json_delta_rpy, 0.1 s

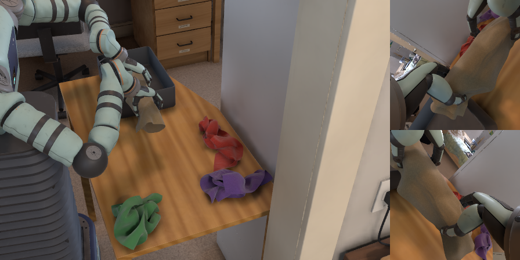R 474 -71 939, 0 0 -100, 95 30 0, 50, tips 14 8 105, 17 71 105, 3 70 105. L 460 67 941, 1 -1 -100, -99 10 -1, 36, tips 12 -16 104, 18 -68 105, 3 -62 105. Base. Camera 367 -1332 1877, 16 76 -63, 98 -20 0

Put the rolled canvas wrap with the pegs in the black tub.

{"right": {"position": {"x": 0.2, "y": 11.8, "z": 0.1}, "grip": 0.44}, "left": {"position": {"x": 0.1, "y": 11.8, "z": 0.1}, "grip": 0.26}}
